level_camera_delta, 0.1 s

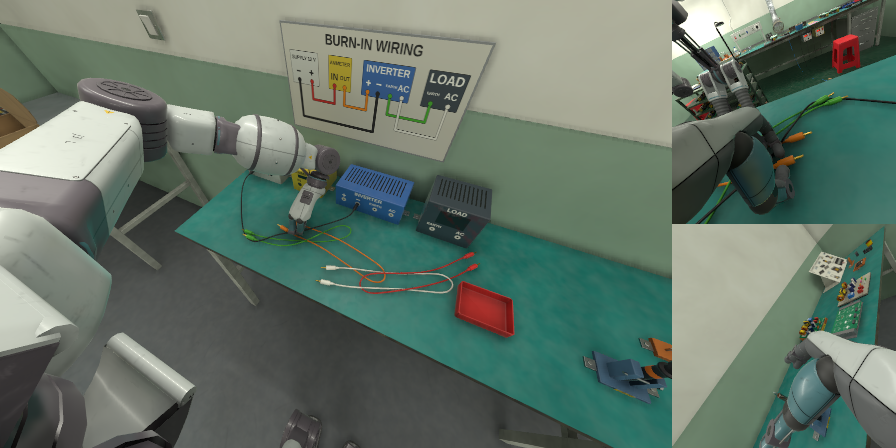R 590 321 -98, -2 19 98, 99 13 -1, 119, tips 21 -14 152, 30 130 154, 6 130 155. L -130 624 499, -17 98 5, 29 0 96, 5, tips 24 -40 133, 27 -77 135, 9 -55 93. Base. Head 26 51. Camera 623, 0 77 63, 100 0 0

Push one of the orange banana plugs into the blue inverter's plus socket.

R500500501t500500500 L500502500501500500495t500495500i500504500m500500500 B500500500
